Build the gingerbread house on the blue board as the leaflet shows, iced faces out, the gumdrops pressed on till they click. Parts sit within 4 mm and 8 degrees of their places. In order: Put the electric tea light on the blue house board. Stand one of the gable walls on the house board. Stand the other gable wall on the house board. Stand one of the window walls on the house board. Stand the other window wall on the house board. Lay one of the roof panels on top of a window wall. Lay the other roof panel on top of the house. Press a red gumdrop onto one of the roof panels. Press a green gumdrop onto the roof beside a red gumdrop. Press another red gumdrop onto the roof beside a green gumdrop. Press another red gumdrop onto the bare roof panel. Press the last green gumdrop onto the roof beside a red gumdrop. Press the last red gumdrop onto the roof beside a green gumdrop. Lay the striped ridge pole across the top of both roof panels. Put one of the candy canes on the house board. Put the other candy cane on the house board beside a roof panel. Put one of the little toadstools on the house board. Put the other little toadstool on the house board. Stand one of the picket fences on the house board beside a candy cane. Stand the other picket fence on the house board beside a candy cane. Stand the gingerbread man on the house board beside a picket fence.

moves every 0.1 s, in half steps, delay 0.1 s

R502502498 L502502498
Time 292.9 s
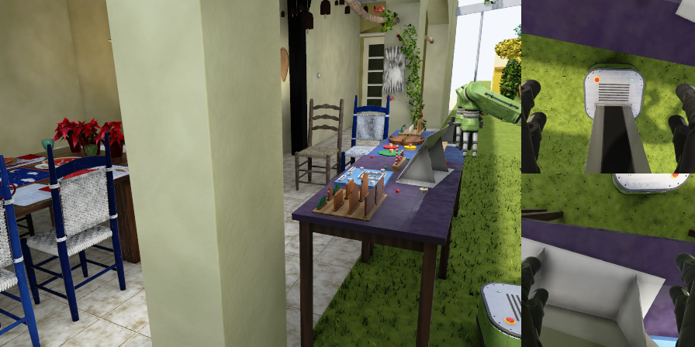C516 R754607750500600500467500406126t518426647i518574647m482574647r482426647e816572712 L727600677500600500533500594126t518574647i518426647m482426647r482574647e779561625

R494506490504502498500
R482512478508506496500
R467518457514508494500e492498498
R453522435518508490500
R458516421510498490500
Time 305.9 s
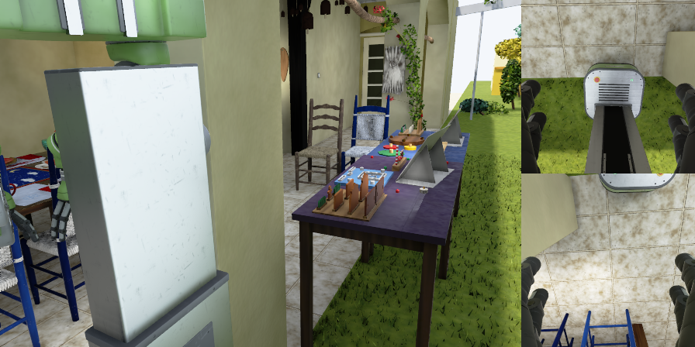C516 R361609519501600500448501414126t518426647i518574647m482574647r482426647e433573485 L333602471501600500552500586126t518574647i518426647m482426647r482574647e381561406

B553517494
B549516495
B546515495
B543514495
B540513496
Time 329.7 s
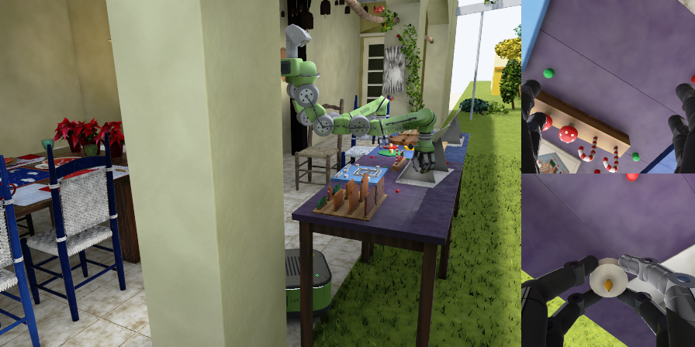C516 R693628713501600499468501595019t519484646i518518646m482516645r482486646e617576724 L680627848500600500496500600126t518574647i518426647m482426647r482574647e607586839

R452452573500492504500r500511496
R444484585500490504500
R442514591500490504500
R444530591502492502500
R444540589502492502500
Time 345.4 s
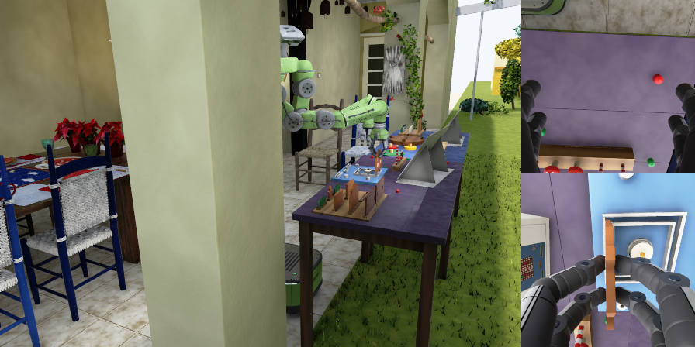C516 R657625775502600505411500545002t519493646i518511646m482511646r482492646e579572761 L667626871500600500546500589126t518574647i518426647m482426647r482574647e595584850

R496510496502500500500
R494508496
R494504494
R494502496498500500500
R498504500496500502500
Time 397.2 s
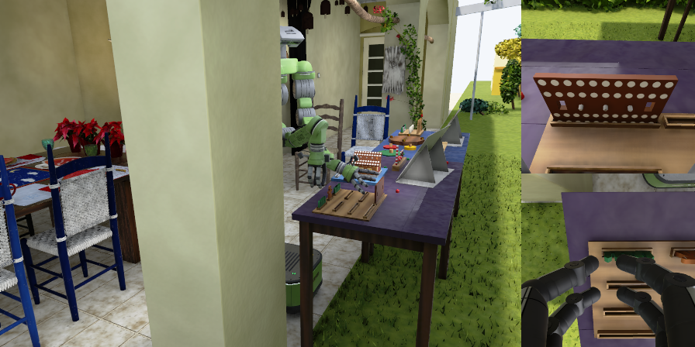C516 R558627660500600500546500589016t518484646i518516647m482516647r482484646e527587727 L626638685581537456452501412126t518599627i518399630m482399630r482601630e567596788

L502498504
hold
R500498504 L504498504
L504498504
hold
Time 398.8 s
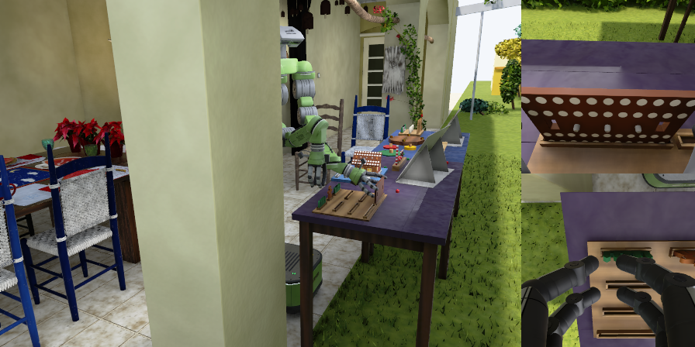C516 R558627660500600500546500589016t518484646i518516647m482516647r482484646e527587727 L634641681581537455452500412126t518590636i518407635m482407635r482593635e571593782

Lt500495503i500504502m500504502r500496502
Lt500494504i500507505m500507505r500493505
Li500504503m500504503r500496503
Li500504503m500504503r500496503
Lt500502498i500500499m500505503r500495503
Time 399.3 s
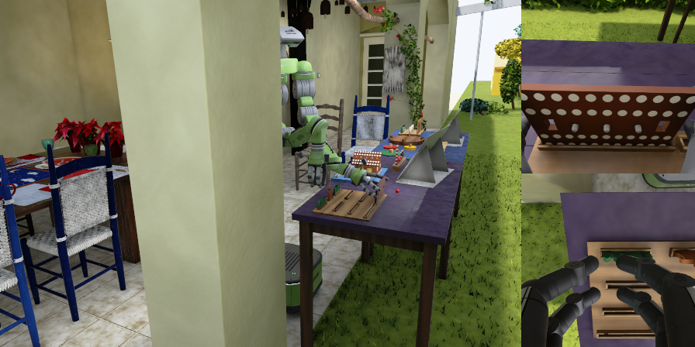C516 R558627660500600500546500589016t518484646i518516647m482516647r482484646e527587727 L635642681581537455451500413126t518583641i518413639m482414639r482586639e571593782

Lm500505503r500495503
Lm500502501
Lt500499500r500501500
Lt500493503i500508504m500509504r500491504
Lt500487506i500518508m500520508r500481507
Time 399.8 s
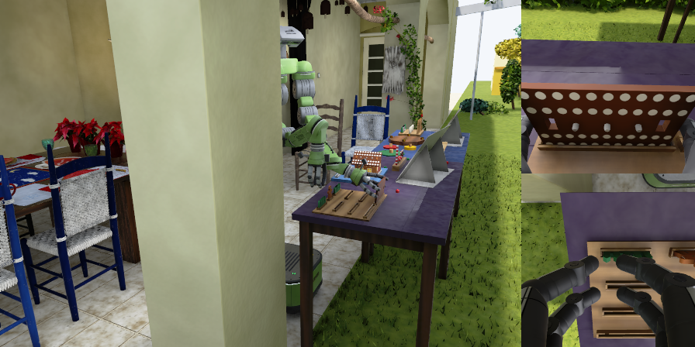C516 R558627660500600500546500589016t518484646i518516647m482516647r482484646e527587727 L635642681581537455451500413126t518585640i518413638m482416641r482583641e571593782

Lt500484506i500524509m500526508r500474508
Li500521508m500526508
Lt500487505r500475507
L498498502
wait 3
L500478502
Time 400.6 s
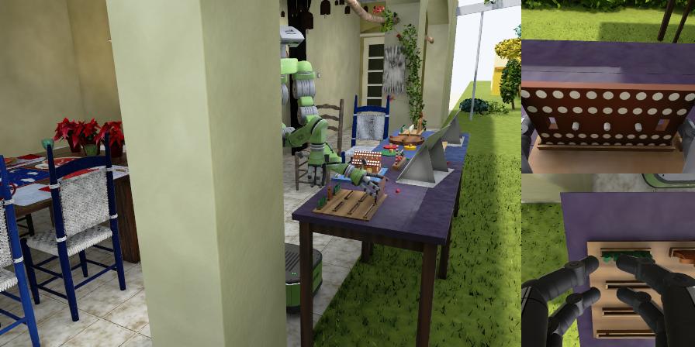C516 R558627660500600500546500589016t518484646i518516647m482516647r482484646e527587727 L635642681581537455451500413126t518580642i518418640m482419642r482580642e571593782

L502460504498498504500
L506448520482492518500
L509450542465484531500
L511456560453476545500
L510462568449470551500
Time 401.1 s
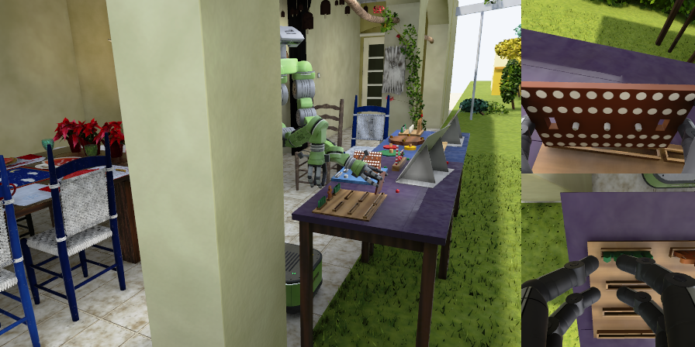C516 R558627660500600500546500589016t518484646i518516647m482516647r482484646e527587727 L636632686578542454460478411126t518581642i518418640m482419642r482580642e571595789

L510468570447466555500
L510468568449462555500
L510468568449460555500i500518507m500526508r500475508
L512468568451458555500
L512470570453458557500
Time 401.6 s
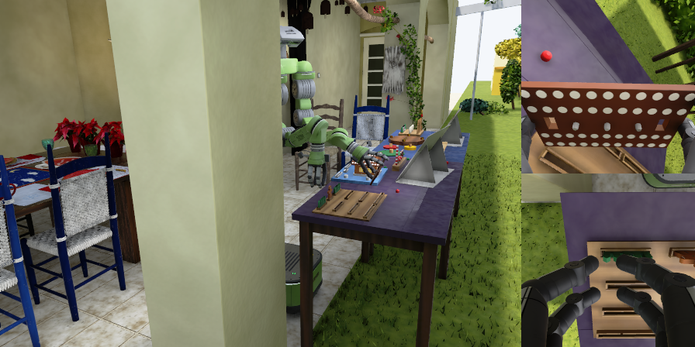C516 R558627660500600500546500589016t518484646i518516647m482516647r482484646e527587727 L638624704568557454509431428126t518580642i518418640m482419642r482580642e572599804

L512468568455456557500
L510468568457452555500
L510466568459450555500
L512468568463450555500
L512468570465448557500
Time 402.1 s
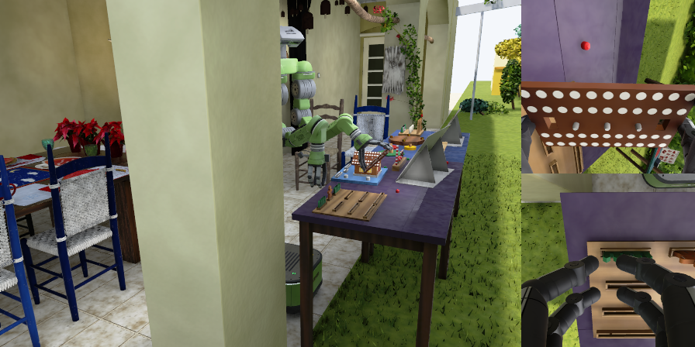C516 R558627660500600500546500589016t518484646i518516647m482516647r482484646e527587727 L640618719557568454561427468126t518580642i518418640m482419642r482580642e573600814

L512468570467446557500
L512466568467444555500
L512468568471442555500
L512468568473440555500
L512472568475438555500
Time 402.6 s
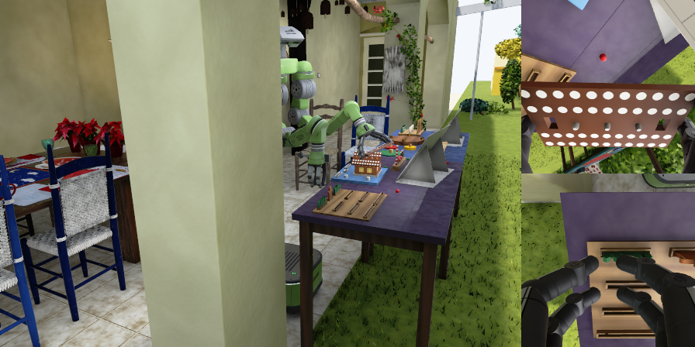C516 R558627660500600500546500589016t518484646i518516647m482516647r482484646e527587727 L643609738541579455591470529126t518580642i518418640m482419642r482580642e576598819

L512474568477438556500t500488505m500527509r500474508
L510482568481438556500
L512484568483436554500
L513490566487436554500
L513496566489436554500
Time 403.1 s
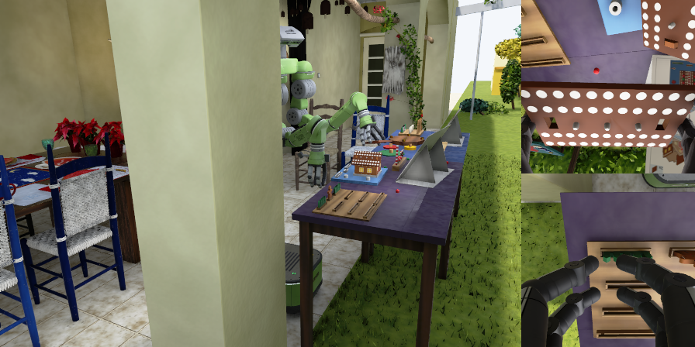C516 R558627660500600500546500589016t518484646i518516647m482516647r482484646e527587727 L646604755525586457563519575126t518581642i518418640m482419642r482580642e581595822

L513502566491434554500e520482516
L513508566493432554500
L511516566497432552500i500517507m500527508r500473508
L511522566499432552500
L511528564501432550500
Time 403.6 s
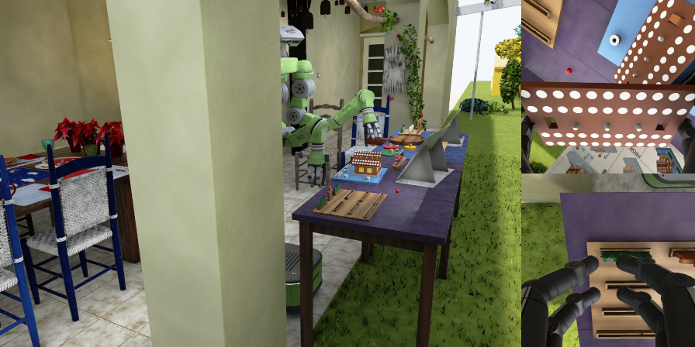C516 R558627660500600500546500589016t518484646i518516647m482516647r482484646e527587727 L648606771508591460497541591126t518581642i518418640m482419642r482580642e586592826

L511534562503434550500
L511538562505434550500
L511538562509434548500
L509540560513434546500
L505542554513438544500
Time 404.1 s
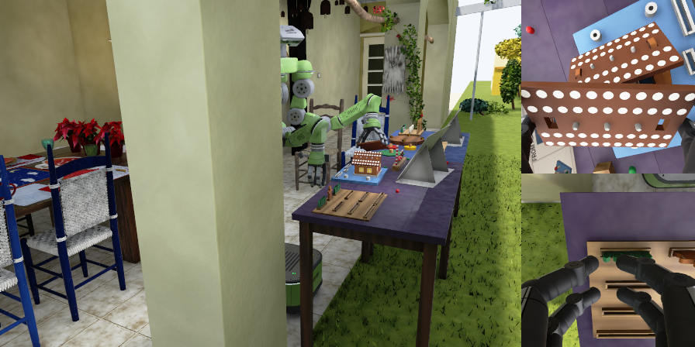C516 R558627660500600500546500589016t518484646i518516647m482516647r482484646e527587727 L650615787490592463431521569126t518581642i518417640m482419642r482580642e589590831

L499542532509454532500
L492540508508472518500
L492526498504488508500
L496510498502496502500i500516506r500472508
hold
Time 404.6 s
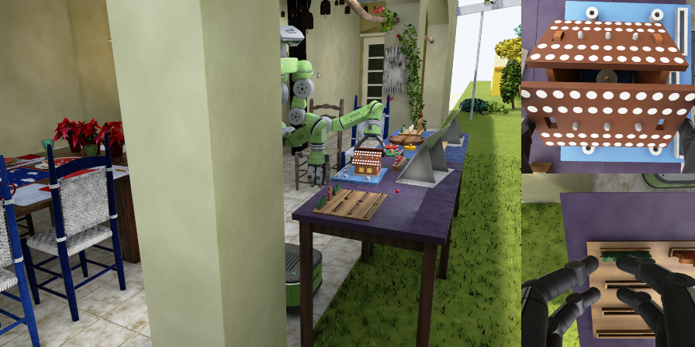C516 R558627660500600500546500589016t518484646i518516647m482516647r482484646e527587727 L650625792481591464411499546126t518581642i518417640m482419642r482580642e590591833

hold
hold
L498502500
L498506498500502500500
L496508496e500500498
L496508494e498500500
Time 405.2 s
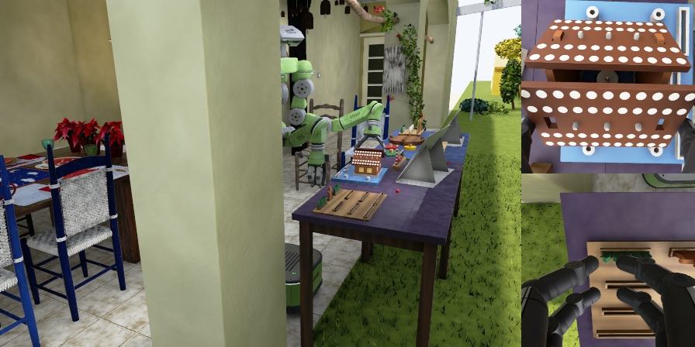C516 R558627660500600500546500589016t518484646i518516647m482516647r482484646e527587727 L650625792481592465411500546126t518581642i518417640m482419642r482580642e590592833

L494506494e498500500
L494508496e498502500
L494506496e498502500
L496508496e498502500
Le500500500
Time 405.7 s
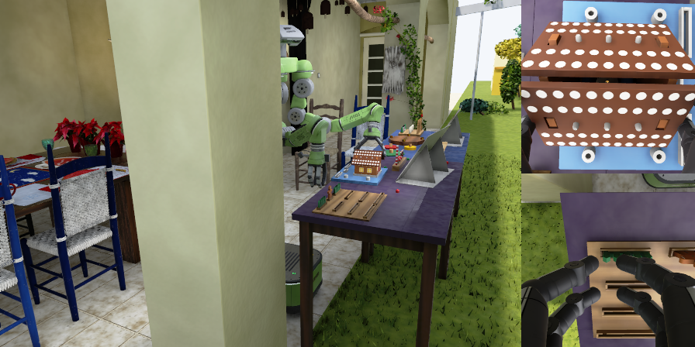C516 R558627660500600500546500589016t518484646i518516647m482516647r482484646e527587727 L649628790481592465411499546126t518581642i518417640m482419642r482580642e589592832

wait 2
L498498502t500492503i500511505m500520507r500478507
Lt500497501i500504502m500507503r500493503
L498496502t500501500i500499500m500499500r500501500
Lt500501499i500499499m500499499r500501499
Lt500502499i500499499m500498499r500502499
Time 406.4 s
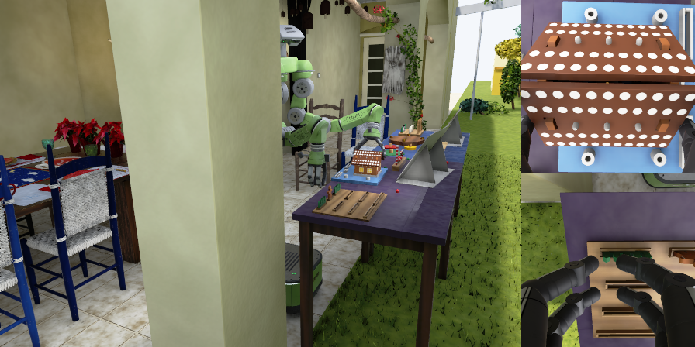C516 R558627660500600500546500589016t518484646i518516647m482516647r482484646e527586727 L649628790481592465411500546126t518582641i518415639m482417641r482582642e589592832

L500496502t500502498i500498498m500498498r500502498
L502486506t500507495i500493496m500493495r500507495
L504472510t500509494i500490495m500492494r500509494
L504462512i500492496m500493495
L504456514i500497498m500496497
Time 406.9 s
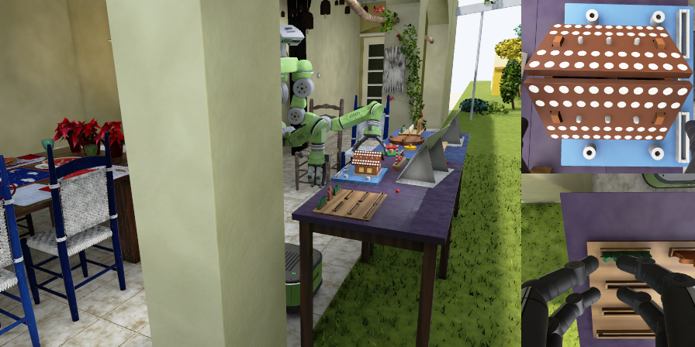C516 R558627660500600500546500589016t518484646i518516647m482516647r482484646e527586727 L649624791481592465411500546126t518590635i518407635m482410636r482589637e590590832

L504458514i500501500r500503498
L504466512
L502480508
hold
hold
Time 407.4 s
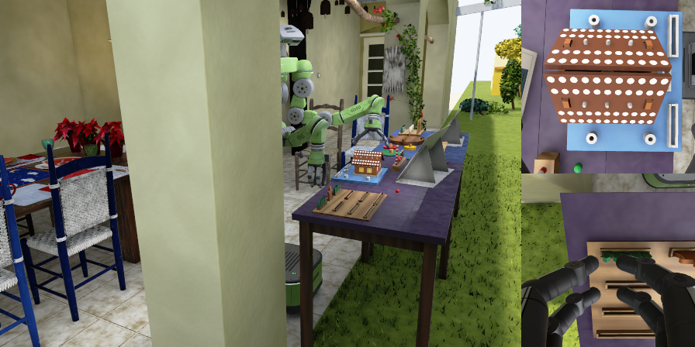C516 R558627660500600500546500589016t518484646i518516647m482516647r482484646e527586727 L650616793481592465411500546126t518593634i518407634m482407634r482593634e591583833

hold
B500502498
B500508494
B499517487
B499527479
L502500508 B499537472
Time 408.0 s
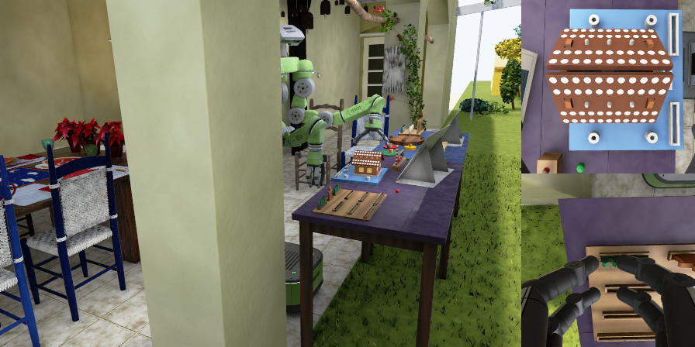C516 R556628662500600500549499587016t518484646i518516647m482516647r482484646e527586730 L651616793480592466413500549126t518593634i518407634m482407634r482593634e593583835

B499545467
B499552462
B499558456
B500563452
B500566449
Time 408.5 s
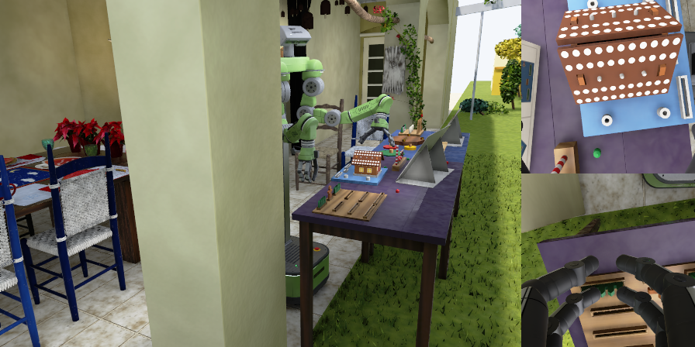C516 R549627682500600500560500580016t518484646i518516647m482516647r482484646e529586751 L661616799476592468420500560126t518593634i518407634m482407634r482593634e607583846

B500568448
B499569448
B499570448
B500568449
B500564451
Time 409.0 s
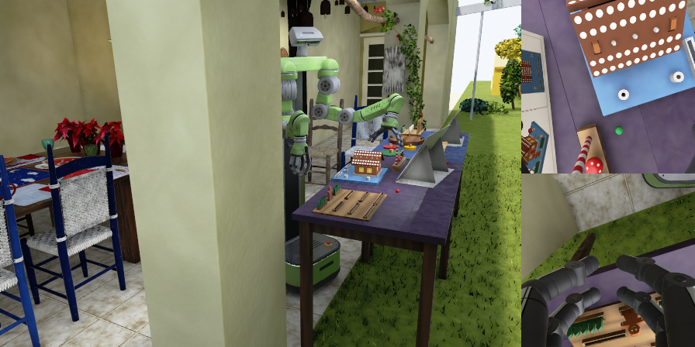C516 R543627710500600500574500568016t518484646i518516647m482516647r482484646e536586781 L675616804470592473432500574126t518593634i518407634m482407634r482593634e630583860

B499559455
B499554459
B499548464
B499540469
B499531476
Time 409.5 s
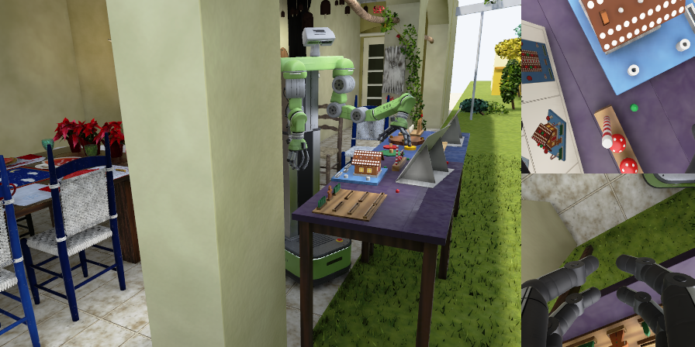C516 R543627732500600500583500556016t518484646i518516647m482516647r482484646e546587804 L687616805466592478444500583126t518593634i518407634m482407634r482593634e652583868

B500522483
B500513491
hold
hold
hold
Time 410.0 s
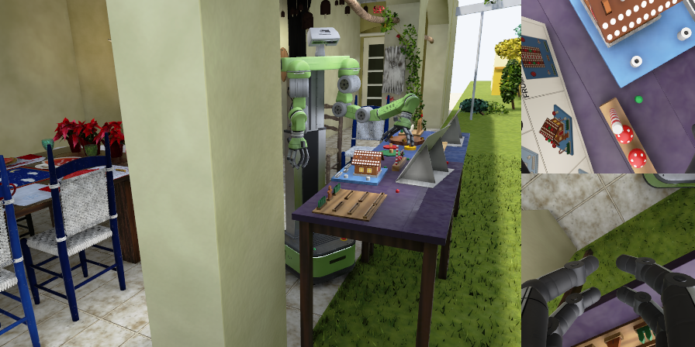C516 R544627739500600500585500552016t518484646i518516647m482516647r482484646e551587812 L691616805465592479448500585126t518593634i518407634m482407634r482593634e660583870

hold
hold
hold
hold
hold
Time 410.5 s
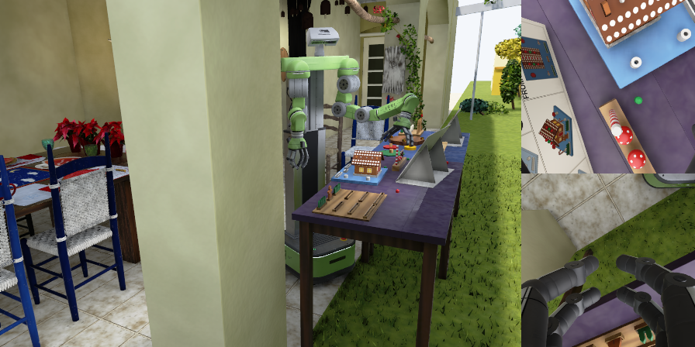C516 R543627738500600500585500552016t518484646i518516647m482516647r482484646e551586812 L691616805466592479448500585126t518593634i518407634m482407634r482593634e660583870

hold
L514484510492498496500t500498502i500502502m500503502r500498502
L534468519484494494500t500492506i500508506m500508506r500492506
L557450531474492489500t500488509i500512508m500512509r500488508
L575438540468490487500t500488508i500512508m500512508r500489507
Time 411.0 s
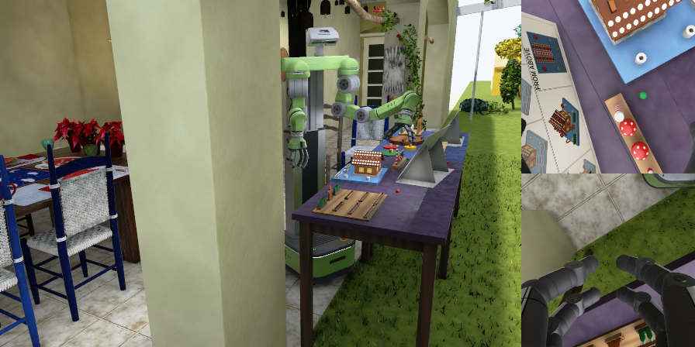C516 R543627738500600500585500552016t518484646i518516647m482516647r482484646e551586812 L694613806468591474446505584126t518590636i518409636m482410636r482591636e660583872

L585434546466490485500t500489507i500513508m500512508r500487508
L589436546468490483500t500490504i500512505m500513505r500488505
L591446548474494479500t500492503i500512503m500513503r500488504e534500521
L595458552483496476500t500493501i500511501m500512501r500489501e534490519
L597474558495500474500i500512500m500511500r500489500
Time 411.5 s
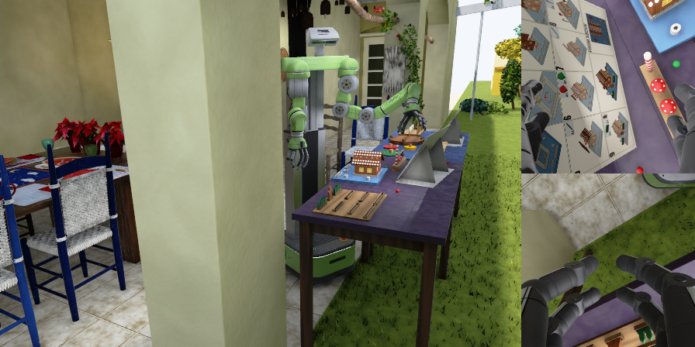C516 R543627738500600500585500552016t518484646i518516647m482516647r482484646e551586812 L718597818486583447444537574126t518572647i518430646m482431647r482571646e666585878

L597492560509504470500t500496500i500512500m500512500r500488500
L593514560525510469500t500494500i500512500m500512500r500488500
L589534560539512467500t500490500i500512500m500512500r500487500
L583552554549514467500t500490500i500512500m500512500r500487500
L579562548551516469500t500491500i500512500m500512500r500487500
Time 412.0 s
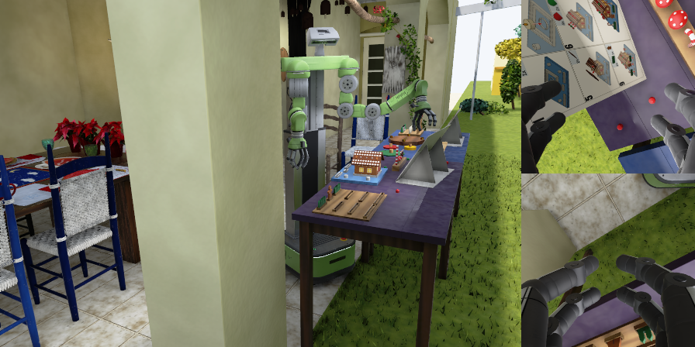C516 R543627739500600500585500552016t518484646i518516647m482516647r482484646e551586812 L743599834505592462460537584097t518561647i518448647m482448647r482553646e675579879

L579570538549518471500t500491500i500512500m500512500r500487500
L581574530545518471500t500491500i500512500m500512500r500488500
L582580516537518473500t500490500i500512500m500512500r500488500
L580582504529516475500t500490500i500512500m500512500r500488500
L578584490521516474500t500490500i500512500m500512500r500488500e516528480
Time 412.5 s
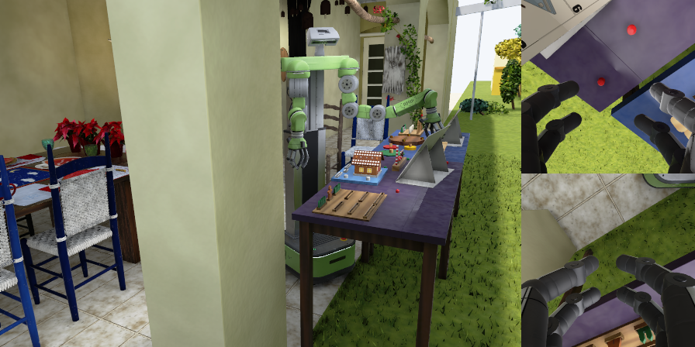C516 R543627738500600500585500552016t518484646i518516647m482516647r482484646e551586812 L765618842523597496480509597066t518547647i518465647m482466647r482535646e682581874

Re500500498 L576584482513518474500t500490500i500505500m500505500r500495500e516526482
L570586480509516476500t500488500i500505500m500505500r500495500
L560584479508514480500t500488500i500504500m500503500r500497500
L538574485504510486500t500488500
L518560490502506490500t500496499i500508499m500508499r500492499
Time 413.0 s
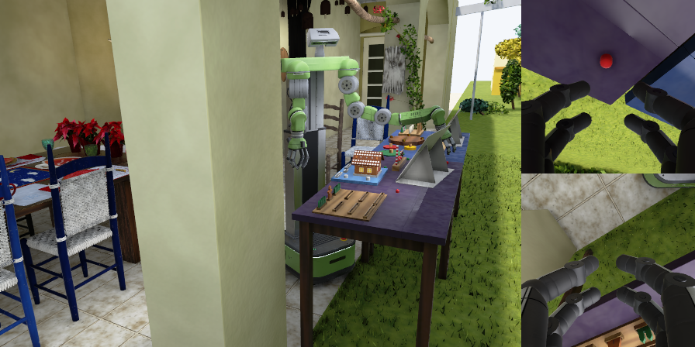C516 R543627738500600500585500552016t518484646i518516647m482516647r482484646e551586812 L784640838539592502494500600038t518529647i518475647m482475647r482525646e688586869

L502536496t500498500i500501500m500501500r500499500
Lt500498500i500499500
hold
hold
hold
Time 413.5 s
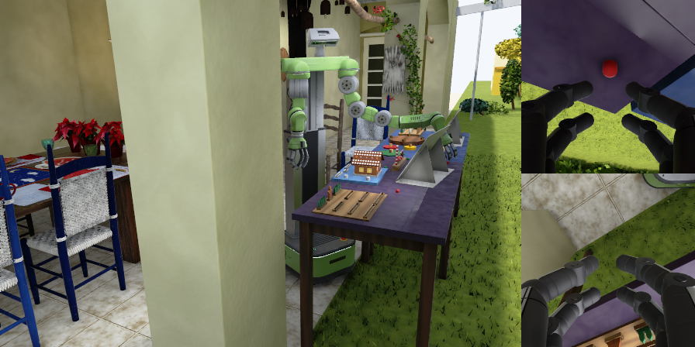C516 R543627739500600500585500552016t518484646i518516647m482516647r482484646e551586812 L785646838542591502495500600031t518524647i518477646m482477647r482523646e689589869

hold
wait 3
L498512502t500494500i500505500m500505500r500496500
L498528504
L498534506t500494500m500505500r500496500
L498528504t500494500i500505500m500505500r500496500
